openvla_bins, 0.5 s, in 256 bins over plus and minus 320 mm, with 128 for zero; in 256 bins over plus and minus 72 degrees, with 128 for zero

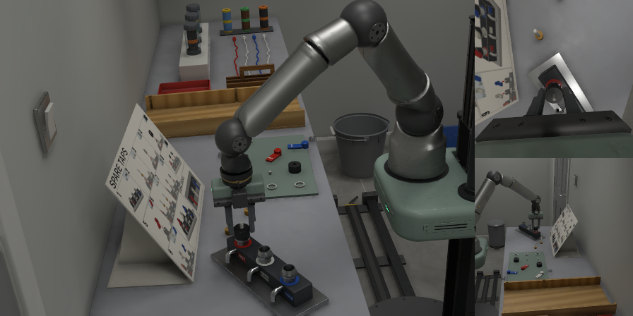R 9 154 1470, 8 88 47, 99 -11 5, 35. Base. Camera 1710, -8 -88 -46

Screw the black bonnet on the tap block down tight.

128 128 128 128 129 130 105 128 128 128
